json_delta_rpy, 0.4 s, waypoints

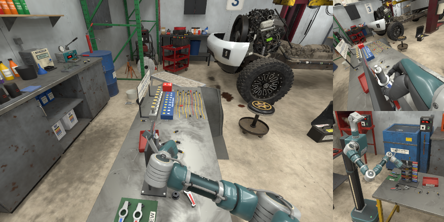R 593 31 1027, 62 45 -64, 59 -81 0, 18, tips 14 21 124, 16 64 125, 6 44 67, -10 40 59, -21 40 54. Base. Camera 142 -2 1509, 84 0 -55, 0 -100 0

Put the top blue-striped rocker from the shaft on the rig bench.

{"arm": {"position": {"x": 0.3, "y": 0.5, "z": 3.5}, "rotation": {"roll": -0.2, "pitch": 0.2, "yaw": -2.3}, "grip": 0.04, "thumb": {"thumb_x": 3.5, "thumb_y": 34.6, "thumb_z": -11.8}, "index": {"index_x": 5.8, "index_y": -33.0, "index_z": -16.0}, "middle": {"middle_x": 0.0, "middle_y": 0.0, "middle_z": -3.7}, "ring": {"ring_x": -1.0, "ring_y": 1.7, "ring_z": -3.5}, "little": {"little_x": -0.1, "little_y": 1.3, "little_z": -2.5}}, "base": {"forward": 0.1, "left": 0.0, "turn_left": 0.0}}
